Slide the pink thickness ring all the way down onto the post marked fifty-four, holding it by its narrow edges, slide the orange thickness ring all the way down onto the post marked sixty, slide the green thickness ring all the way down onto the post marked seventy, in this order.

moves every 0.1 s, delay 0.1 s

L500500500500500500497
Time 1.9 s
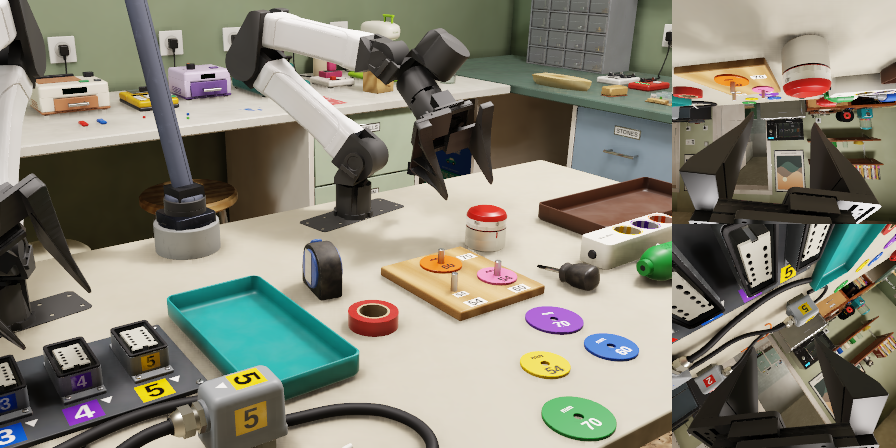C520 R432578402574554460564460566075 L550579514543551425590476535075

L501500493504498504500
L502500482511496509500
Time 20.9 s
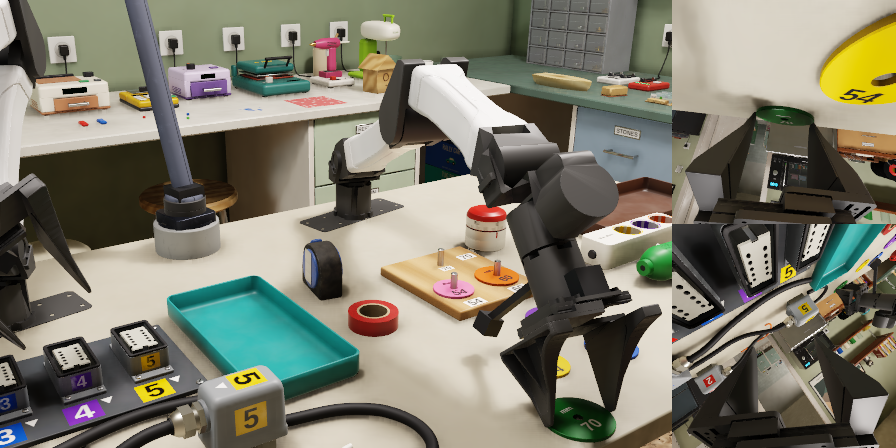C520 R432578402574554460564460566075 L556601396525568431593501536069

L499477504
L498465512501499500500
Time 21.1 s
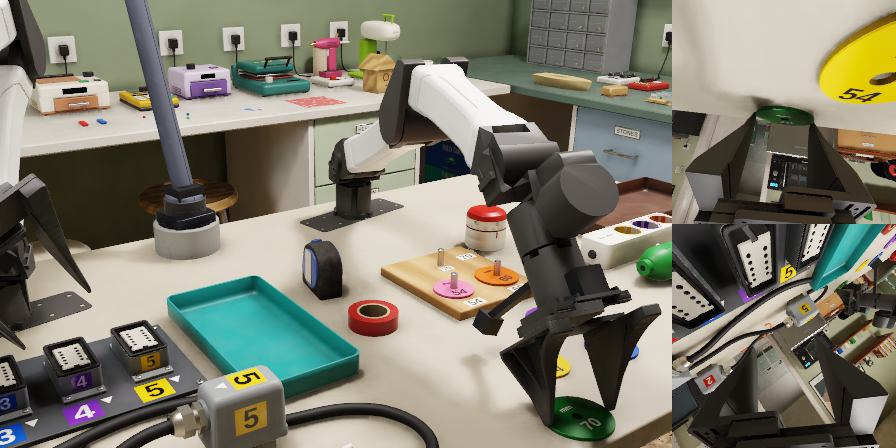C520 R432578402574554460564460566075 L556599397525568432593501536069

L495463523
L489468537500499500500
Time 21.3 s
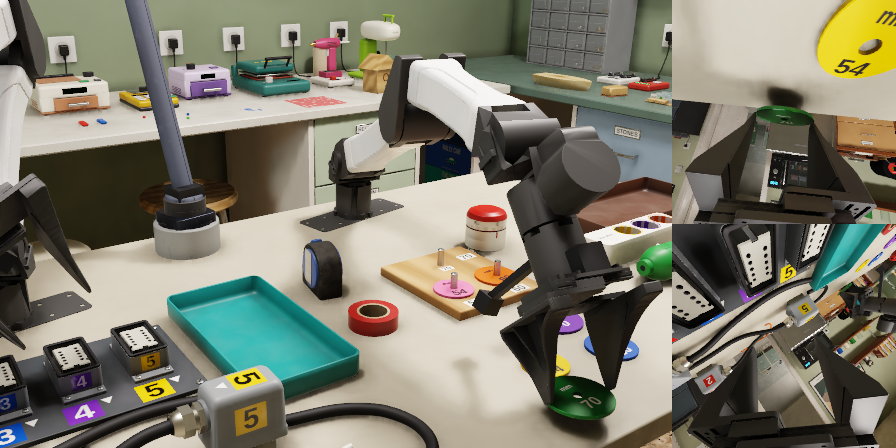C520 R432578402574554460564460566075 L557593398526569432593501536069

L487475548
L486484554497498499500
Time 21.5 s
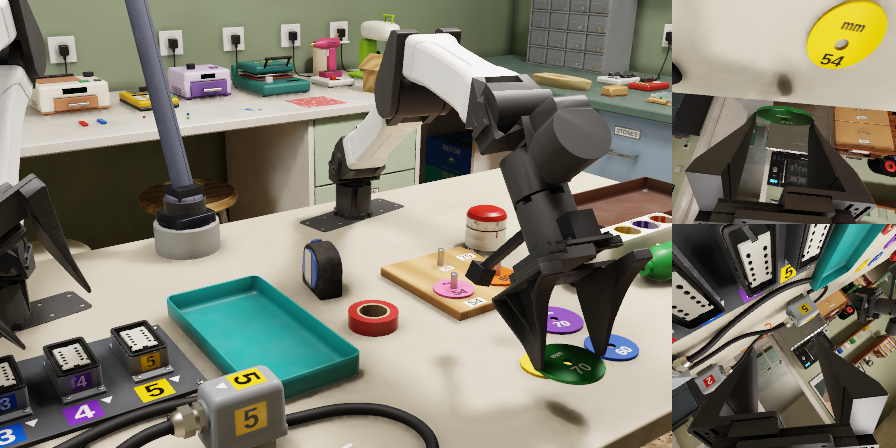C520 R432578402574554460564460566075 L554589406525571434593501537069

L486490557497497499500
L487494558
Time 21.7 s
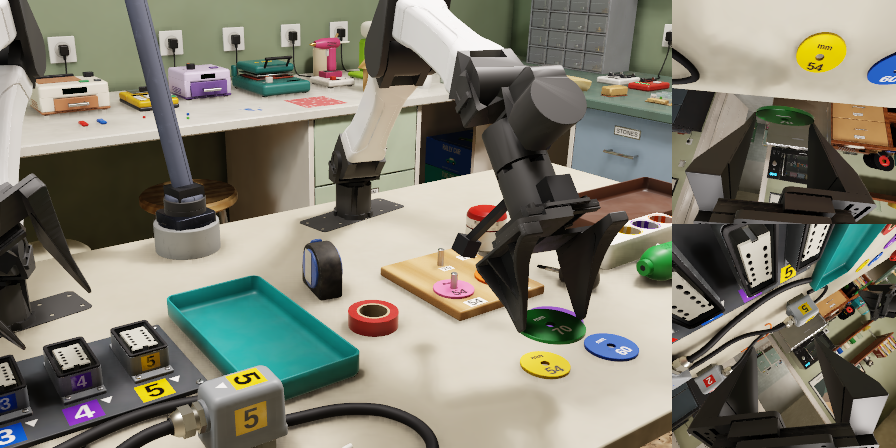C520 R432578402574554460564460566075 L551586416526570434593501537069

L488497559500498500500
L488499559500498500500
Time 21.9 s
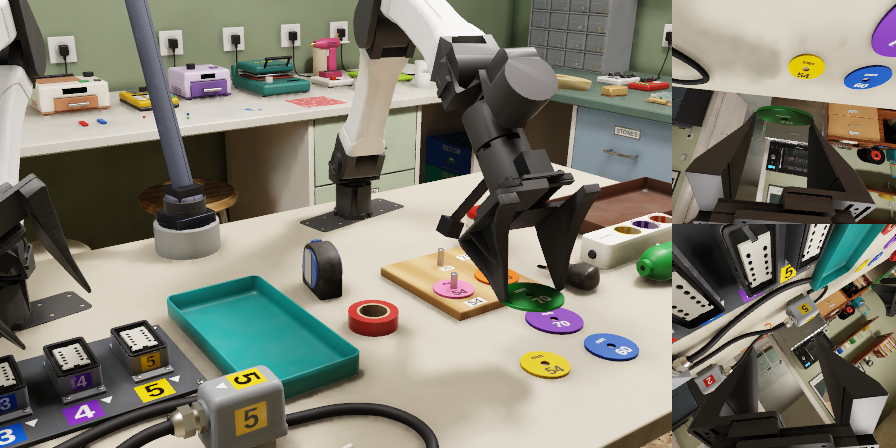C520 R432578402574554460564460566075 L549584427527569433592501539069

L487500559501498500500
L486499559500498500500
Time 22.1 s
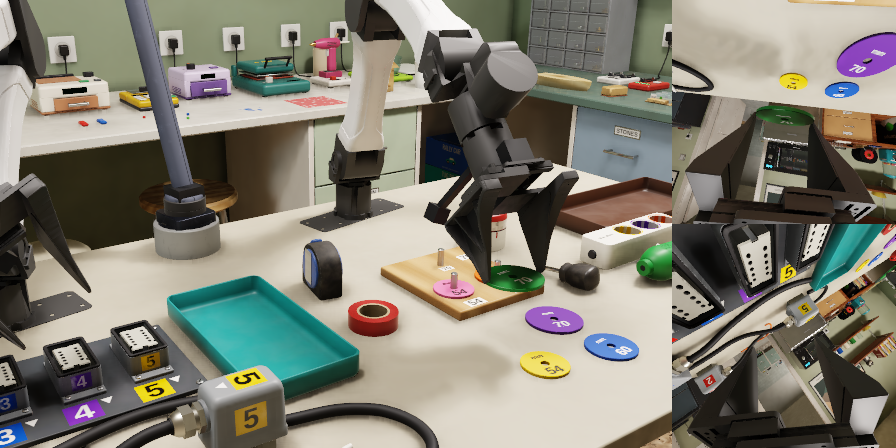C520 R432578402574554460564460566075 L547583438528569433592501540069

L487498558500498500500
L487499557499498500500
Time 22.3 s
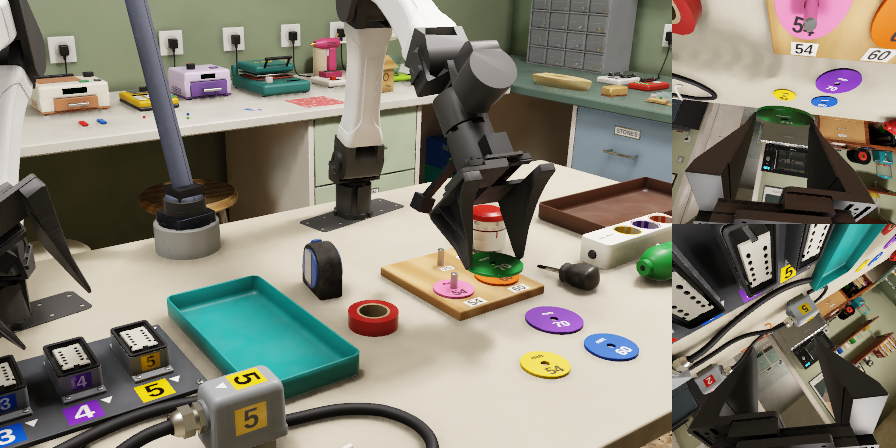C520 R432578402574554460564460566075 L544583450529569434591501541069

L487502555500498500500
L486504555500498500500
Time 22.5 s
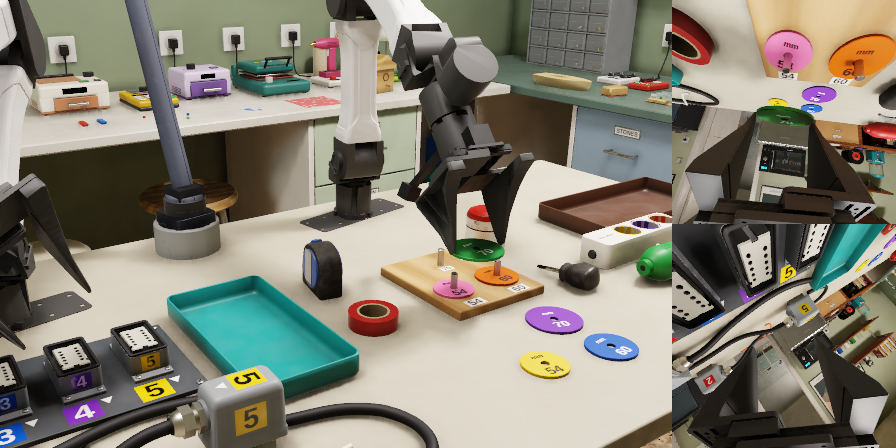C520 R432578402574554460564460566075 L541582461530569434591501542069

L487505552500498500500
L489508541499498500500
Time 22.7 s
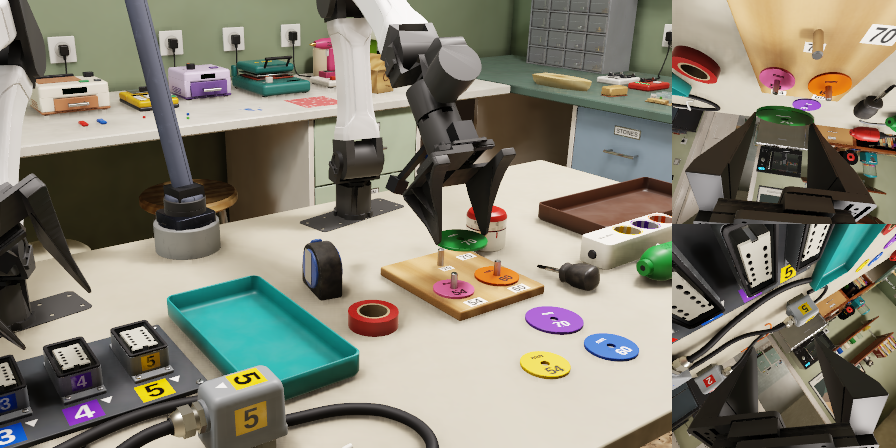C520 R432578402574554460564460566075 L539583472531569435590501544069

L492514528
L496516515
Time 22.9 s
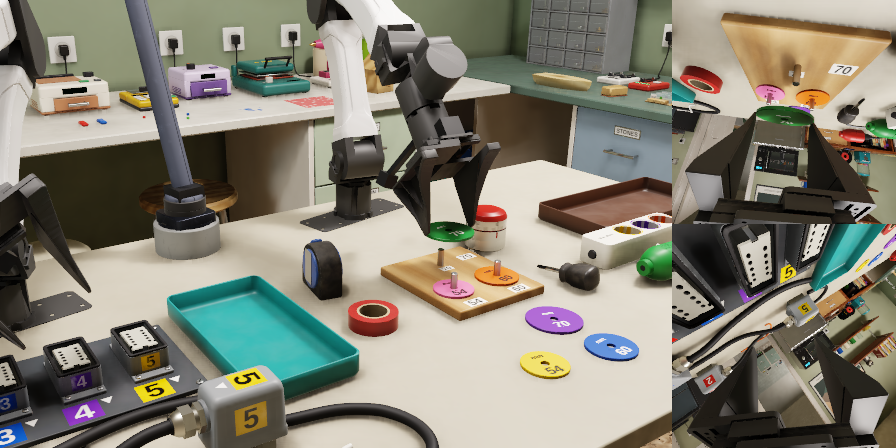C520 R432578402574554460564460566075 L537584481532569435589501545069

L499513507
L500506501499499500500
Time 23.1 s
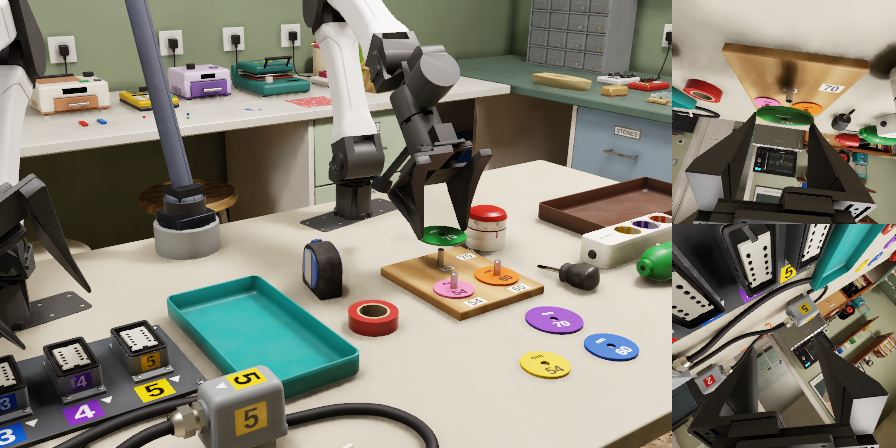C520 R432578402574554460564460566075 L535588485532570436589501545069

hold
hold
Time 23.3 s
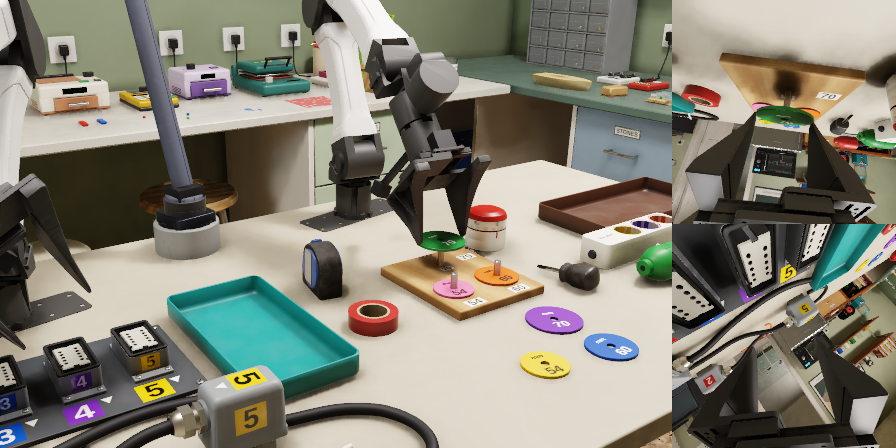C520 R432578402574554460564460566075 L535589486532570436589502546069

L502503499
L502506498
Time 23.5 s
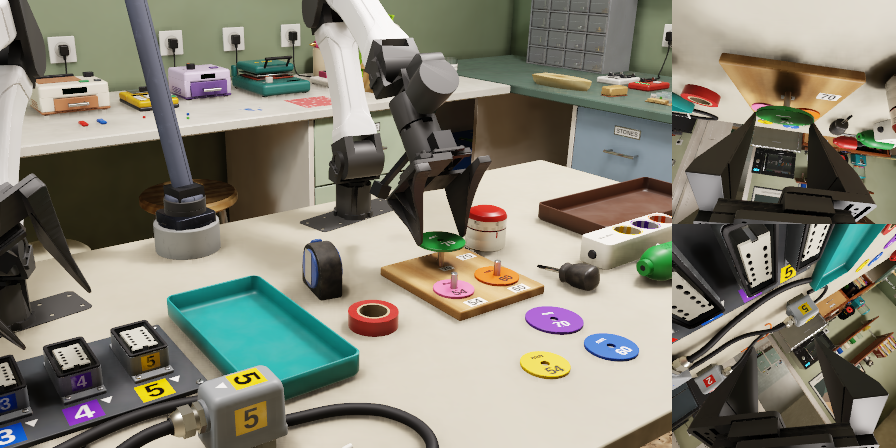C520 R432578402574554460564460566075 L535590486532570436589502546069

L501507498
L500507499
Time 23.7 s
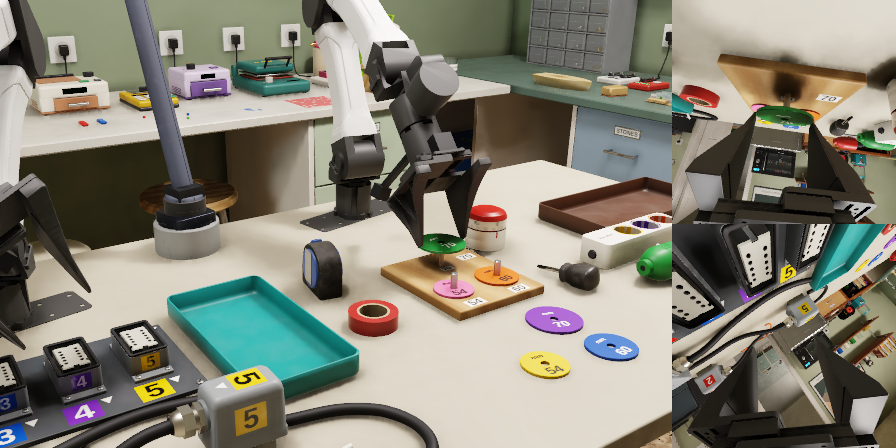C520 R432578402574554460564460566075 L536591485532569435589502546069

L500507500
L500508501
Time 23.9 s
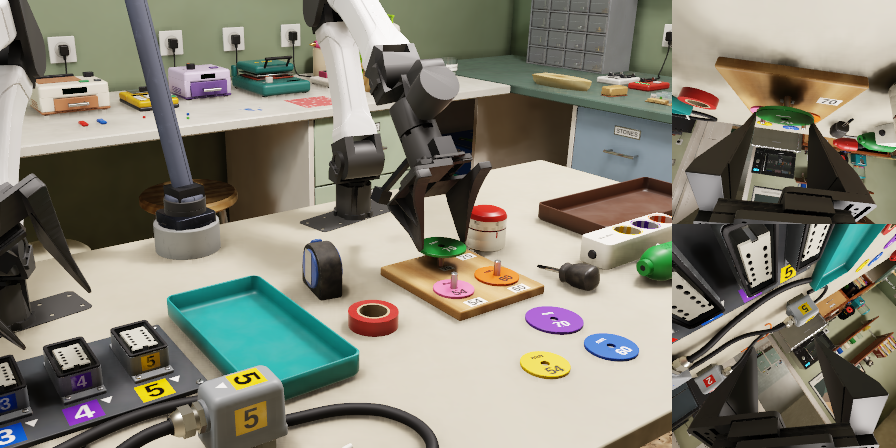C520 R432578402574554460564460566075 L535592485532569435589502546069

L500506501
hold
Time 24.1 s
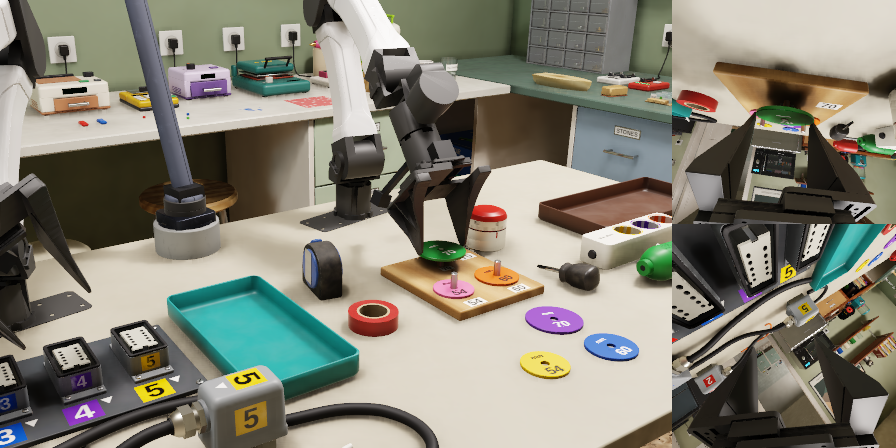C520 R432578402574554460564460566075 L535593485532569435589502546069

L500501500500500500500
L500501500
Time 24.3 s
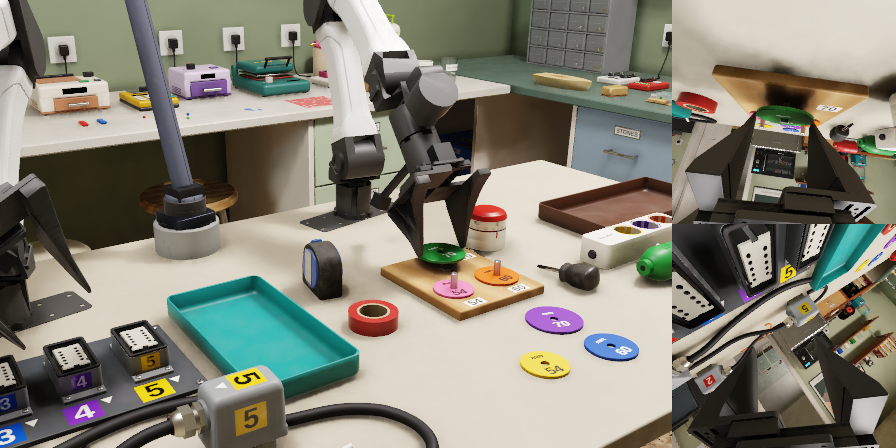C520 R432578402574554460564460566075 L535594485532569435589502546069

L500502501
L499506500
L499511500
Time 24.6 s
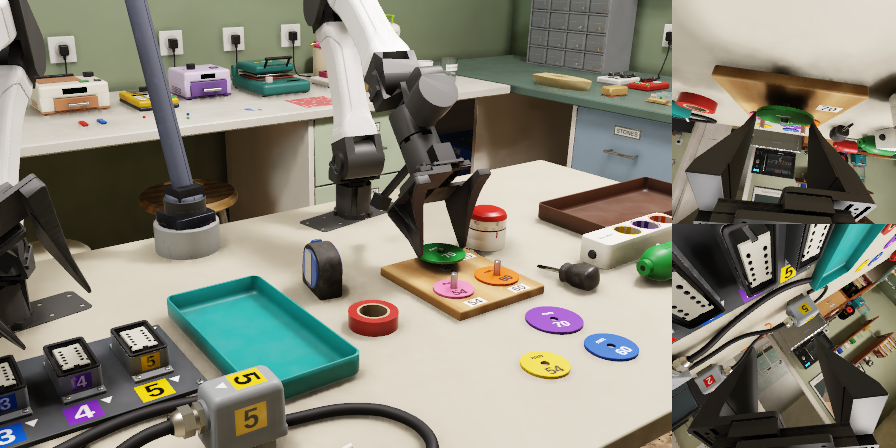C520 R432578402574554460564460566075 L535594485532569435589502546069

L499513500
L500511500
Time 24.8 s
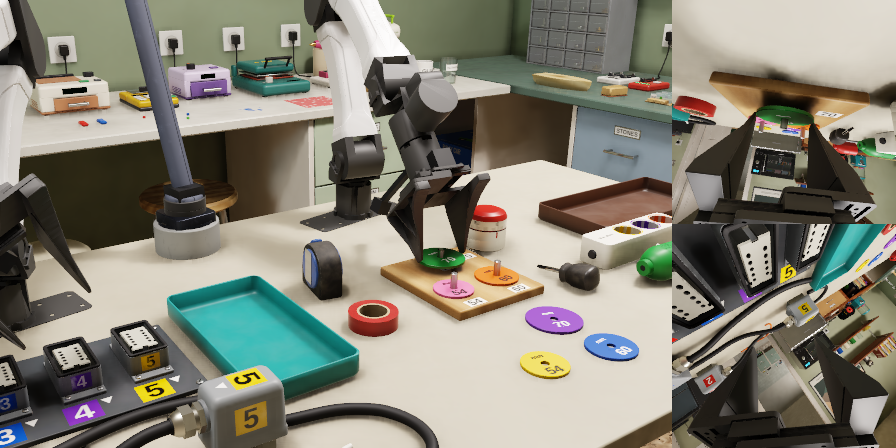C520 R432578402574554460564460566075 L535596485532569435589502546069

hold
hold
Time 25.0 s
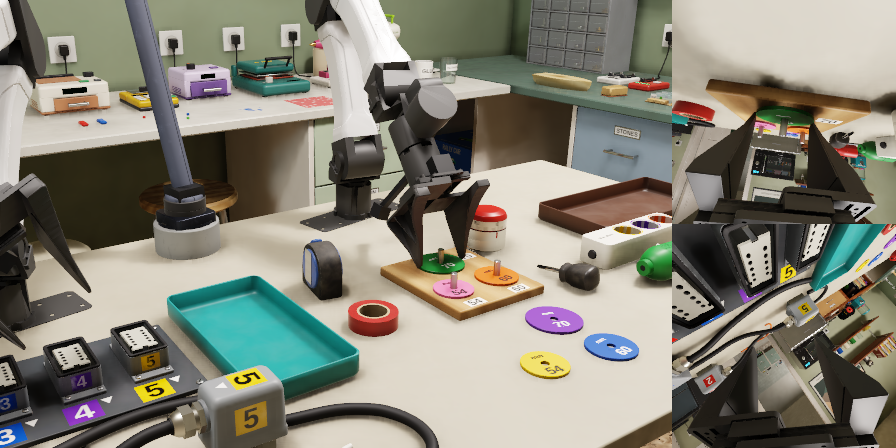C520 R432578402574554460564460566075 L535598485532569435589502546069

hold
L499503501501500500510
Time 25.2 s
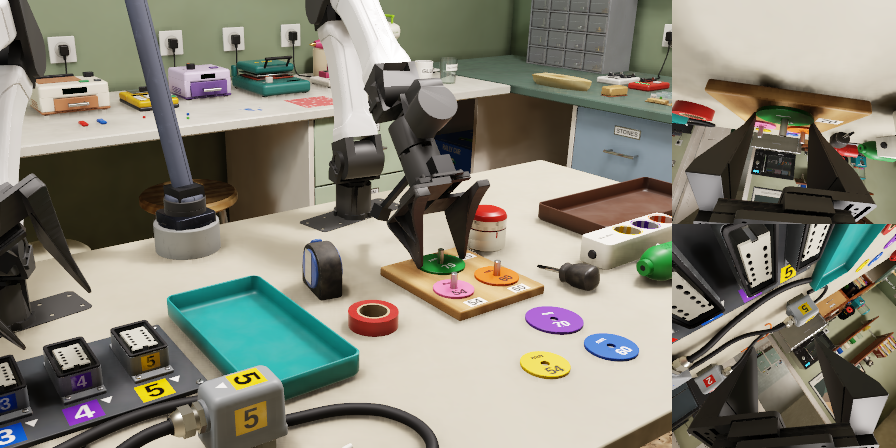C520 R432578402574554460564460566075 L535598485532569435589502546069

hold
hold
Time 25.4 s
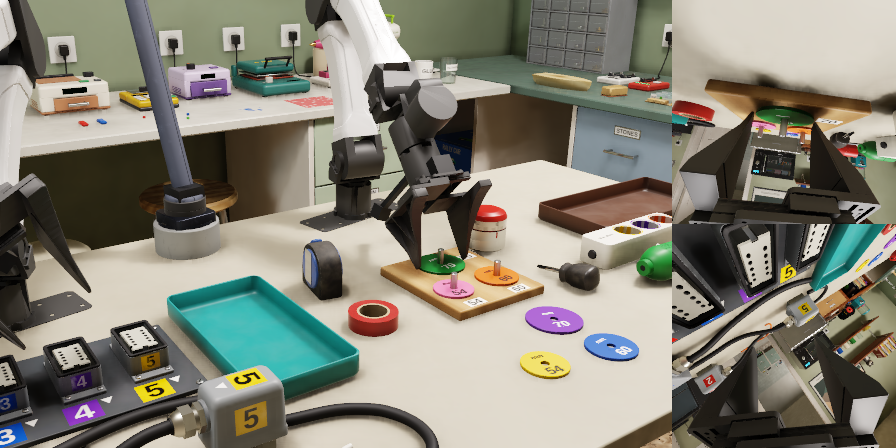C520 R432578402574554460564460566075 L535598485532569435589502546075

hold
L500497501
L500486501
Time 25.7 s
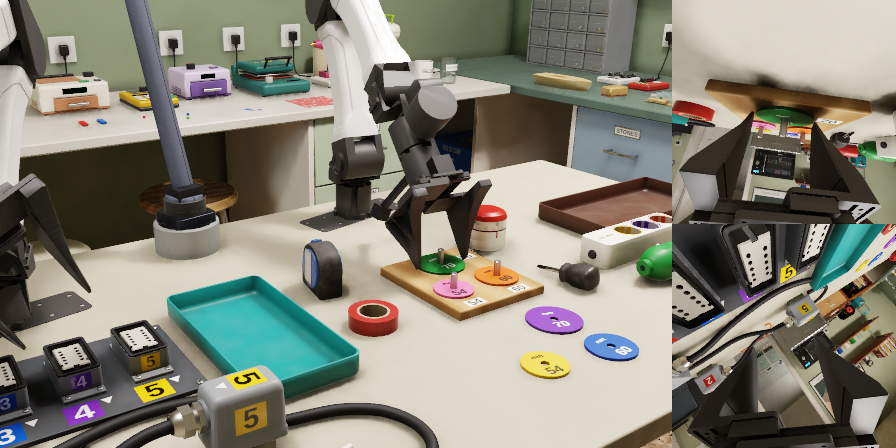C520 R432578402574554460564460566075 L535598485532569435589502546075

L502471502500498500500
L506456505499494500500
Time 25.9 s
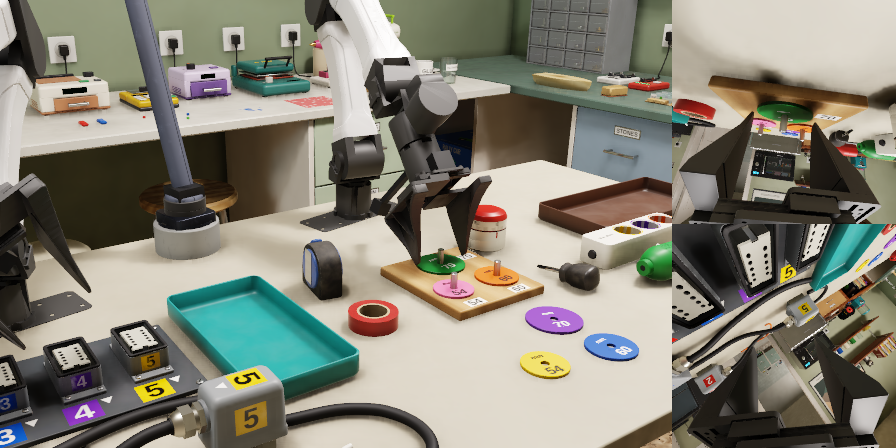C520 R432578402574554460564460566075 L535595486532570436589501546075

L513454515499489500500
L522462530500485500500
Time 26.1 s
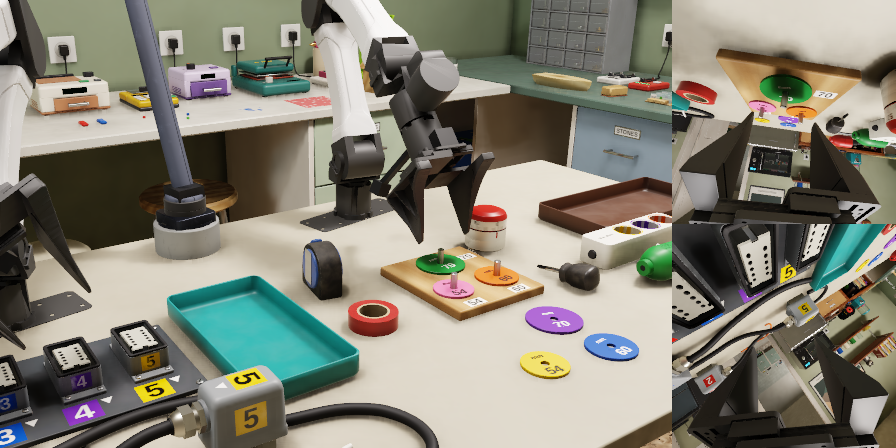C520 R432578402574554460564460566075 L537586487535569437586502550075

L529474542500482500500
L532482544500481500500
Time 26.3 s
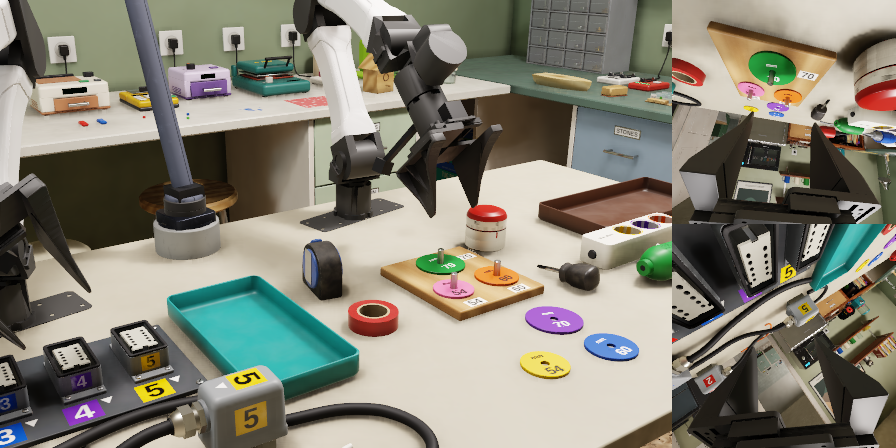C520 R432578402574554460564460566075 L542579493542569441580502559075

L529487539500482500500
L524489532500484500500
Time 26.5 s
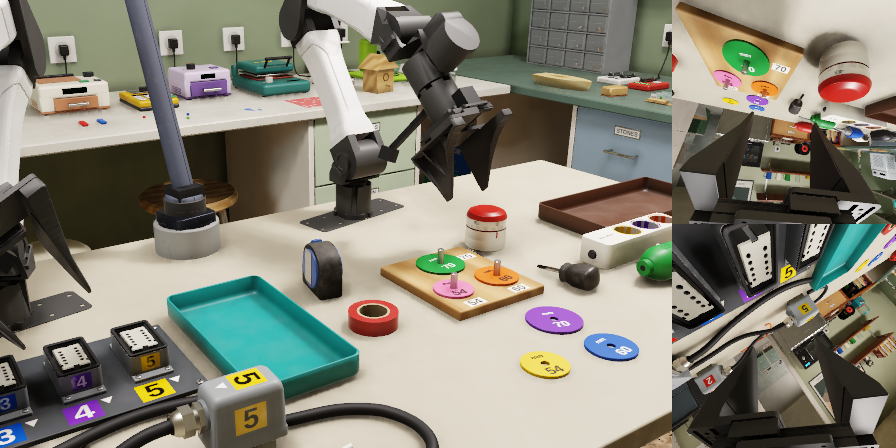C520 R432578402574554460564460566075 L548576502549569447572502569075

L516491522500488500500
L508494511
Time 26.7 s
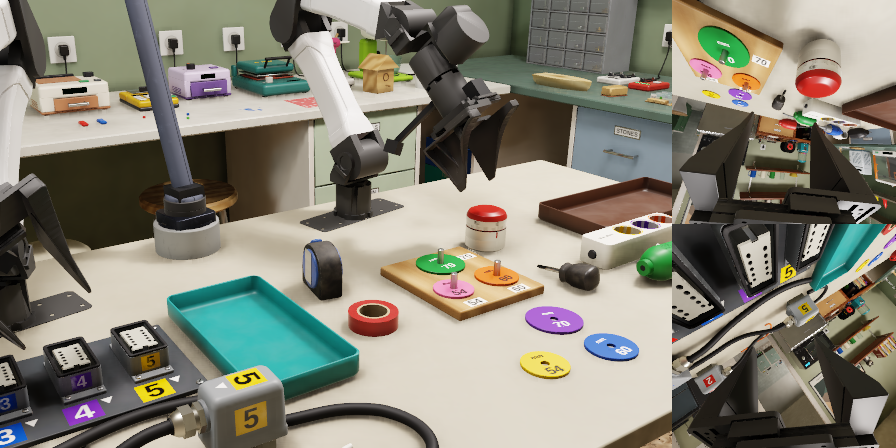C520 R432578402574554460564460566075 L553575508554569452565502576075

hold
hold
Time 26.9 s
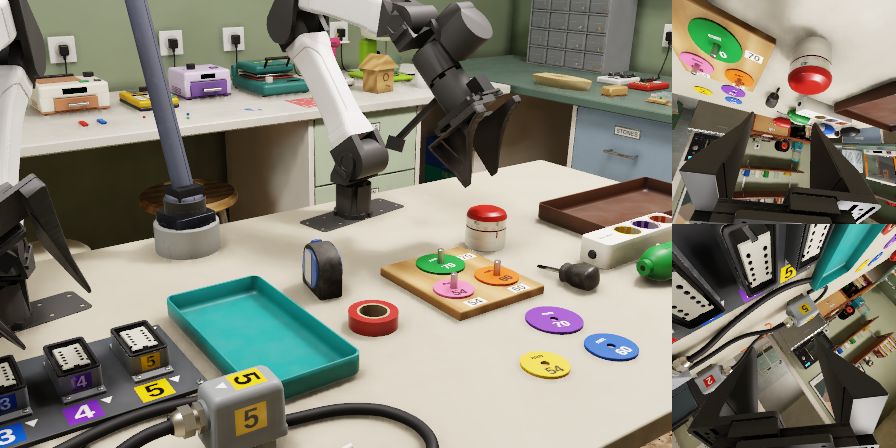C520 R432578402574554460564460566075 L554574509555570454563502578075

hold
hold
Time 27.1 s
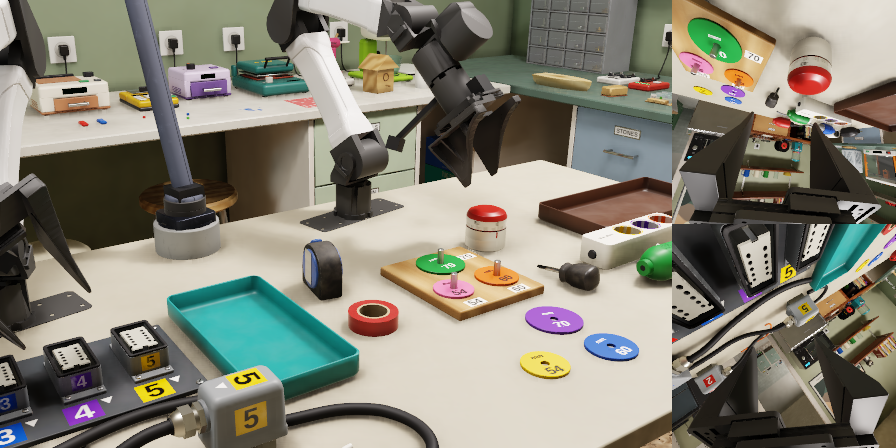C520 R432578402574554460564460566075 L554574509555570454563502578075

hold
hold
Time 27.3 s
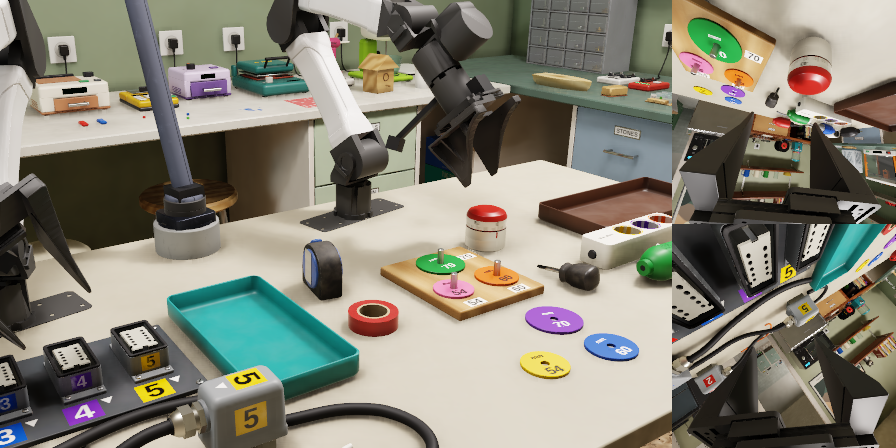C520 R432578402574554460564460566075 L554574509555570454563502578075

hold
hold
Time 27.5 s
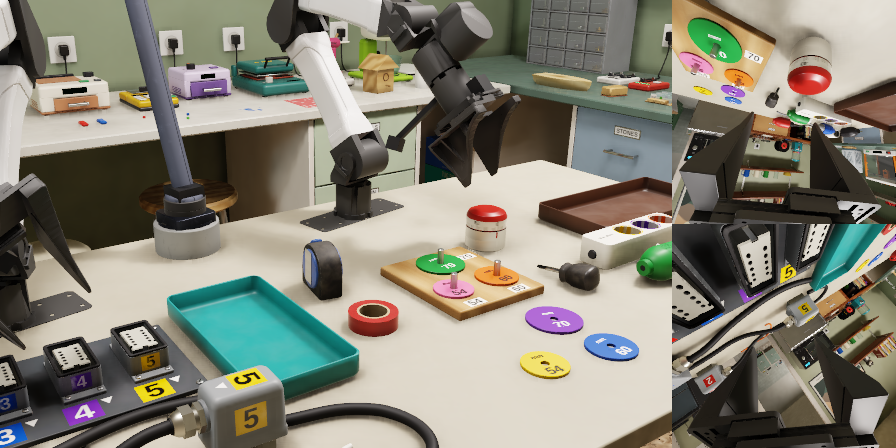C520 R432578402574554460564460566075 L554574509555570454563502578075

hold
hold
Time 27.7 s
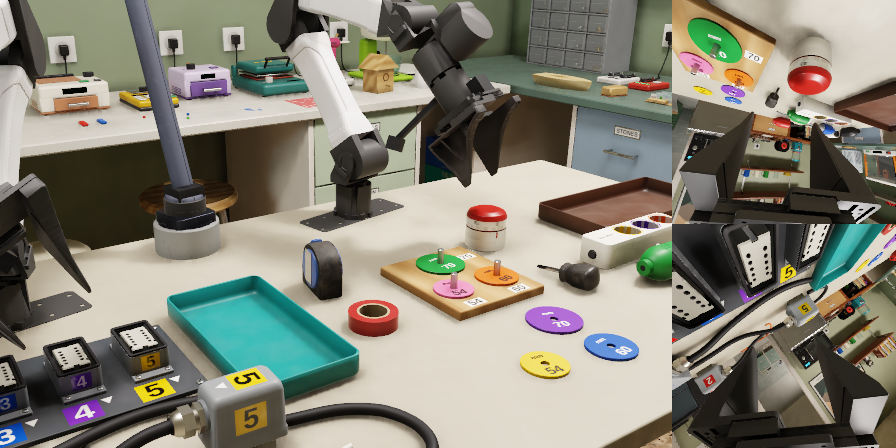C520 R432578402574554460564460566075 L554574509555570454563502578075

done
